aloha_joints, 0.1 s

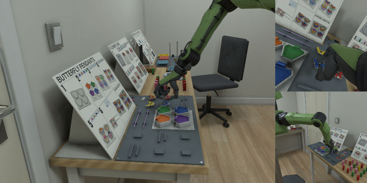R joints -55 101 99 -15 122, 409 -485 25, 3 14 -99, 94 -35 -2, 18, tips 17 24 106, 17 70 107, 6 43 74, -10 40 66. Torso joints 681. Base. Camera 614 507 421, -7 -94 -32, -99 9 -6
[-0.955, 1.754, 1.725, -0.253, 2.126, 0.19, 0.017, 0.024, 0.106, 0.017, 0.070, 0.107, 0.006, 0.043, 0.074, -0.010, 0.040, 0.066, 0.681, 0.000, 0.000, 0.000]

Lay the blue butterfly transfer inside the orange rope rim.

[-0.955, 1.755, 1.728, -0.257, 2.127, 0.19, 0.017, 0.024, 0.106, 0.017, 0.070, 0.107, 0.006, 0.044, 0.074, -0.010, 0.040, 0.065, 0.675, 0.000, 0.000, 0.000]
